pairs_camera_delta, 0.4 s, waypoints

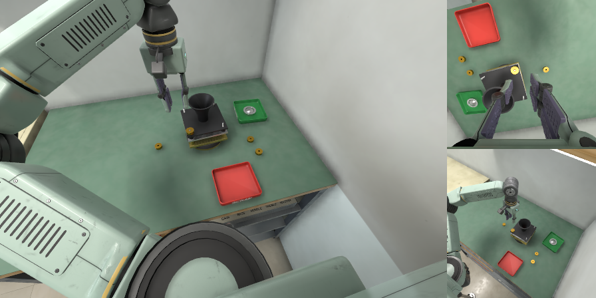R -126 -127 484, 0 62 79, -100 4 -4, 33. Base. Head -15 52. Camera 520, 0 -62 -79

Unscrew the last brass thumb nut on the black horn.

position x=+22 y=+10 z=+10 rotation rx=+0.1 ry=+15.8 rz=+19.8
